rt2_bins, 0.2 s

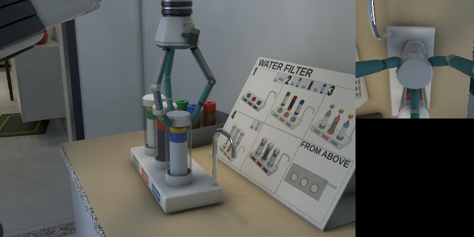R 491 -366 183, 0 0 -100, -87 49 0, 48, tips 0 -30 198, 26 15 199, -26 16 199. Base. Camera 235 -1075 409, 32 90 -29, 94 -34 -1

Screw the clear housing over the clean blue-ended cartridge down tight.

0 128 129 128 128 128 50 207 128 129 127 127 127 127 129 127 127 128 128 128
